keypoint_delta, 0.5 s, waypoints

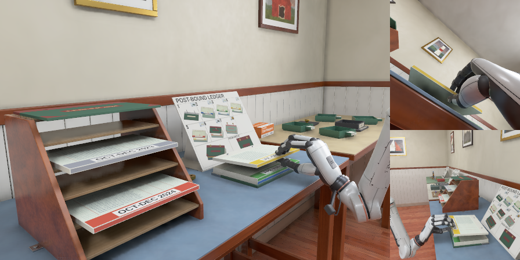R 283 268 1008, -71 4 71, -5 -100 0, 4, tips 18 40 179, 29 67 171, 7 66 165, -17 68 165, -39 81 155. Base. Camera 351, 0 18 98, 100 2 0

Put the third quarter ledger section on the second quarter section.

R499502502501512499500521501t502527493i500493497m501488492r500500500l500501500 B500500500
